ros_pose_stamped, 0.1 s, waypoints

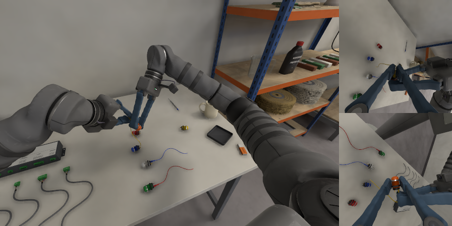R 501 -121 224, -36 56 -74, -47 58 67, 23. L 531 -99 243, 49 -56 -66, 3 -75 66, 3. Camera 96 -40 589, 70 -36 -62, -46 -89 0
right_pose: {position: {x: 0.5011, y: -0.1211, z: 0.2236}, orientation: {x: 0.299, y: -0.884, z: -0.348, w: 0.088}}
right_gripper: {position: 0.0234}
left_pose: {position: {x: 0.5315, y: -0.0992, z: 0.2432}, orientation: {x: 0.906, y: 0.102, z: 0.235, w: 0.336}}
left_gripper: {position: 0.0029}

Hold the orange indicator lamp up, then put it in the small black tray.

right_pose: {position: {x: 0.5033, y: -0.1222, z: 0.2263}, orientation: {x: 0.296, y: -0.886, z: -0.348, w: 0.076}}
right_gripper: {position: 0.0000}
left_pose: {position: {x: 0.5274, y: -0.1011, z: 0.2400}, orientation: {x: 0.910, y: 0.100, z: 0.222, w: 0.336}}
left_gripper: {position: 0.0000}
